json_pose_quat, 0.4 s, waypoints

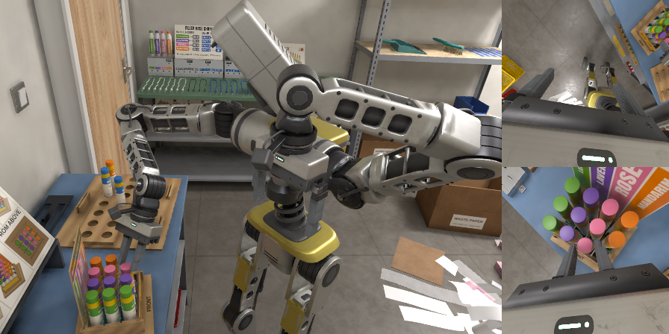R 441 -147 149, 48 15 -86, 30 -95 0, 33. L 321 245 493, 0 0 -100, 0 -100 0, 110. Base. Camera 719 570 865, -60 -62 -50, -74 67 6
{"right": {"position": [0.441, -0.147, 0.149], "rotation": [0.040, -0.954, -0.149, -0.258], "gripper": 0.033}, "left": {"position": [0.321, 0.245, 0.493], "rotation": [0.000, -1.000, 0.000, 0.000], "gripper": 0.110}, "base": [0.000, 0.000, 0.000]}

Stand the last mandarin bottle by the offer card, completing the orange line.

{"right": {"position": [0.415, -0.192, 0.187], "rotation": [0.037, -0.955, -0.142, -0.256], "gripper": 0.044}, "left": {"position": [0.320, 0.246, 0.493]}}
